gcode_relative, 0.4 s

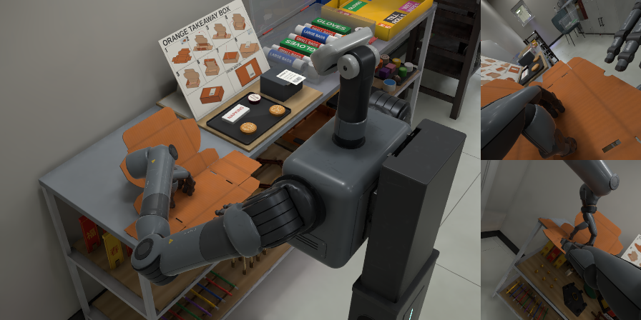R 304 19 801, 21 4 -98, 96 16 21, 28, tips 58 103 74, 33 143 97, 6 153 101, -22 144 97. L 552 27 819, 1 0 -100, 1 100 0, 51, tips 20 -13 124, 27 -80 125, 6 -80 124, -16 -80 121. Base. Camera -379 866 2002, 49 -59 -65, -78 -62 -2

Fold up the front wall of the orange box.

T1 G91 G1 X0.0 Y0.0 Z0.0 A0.0 B0.0 C0.0 S28.3
T2 G91 G1 X11.4 Y0.6 Z-0.2 A0.0 B0.0 C0.0 S51.8
T2 M100 (thumb) -1.9 -0.5 0.7
